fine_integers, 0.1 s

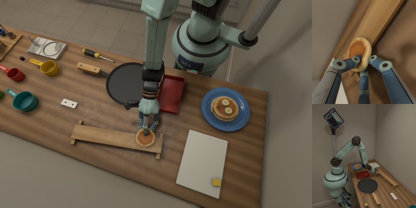R 537 -13 41, 72 25 -65, -62 -21 -76, 2, tips 0 -11 148, 7 5 149, -8 5 149. Base. Camera 656 128 723, -33 -22 -92, -48 88 -4
53688,-1251,4062,-19199,13784,-6319,249,0,-1065,14829,660,465,14911,-766,476,14868,0,0,0

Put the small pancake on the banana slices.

53763,-1167,4662,-19200,13785,-6313,0,0,-424,14556,-42,-29,14545,-205,187,14571,-19,-26,0
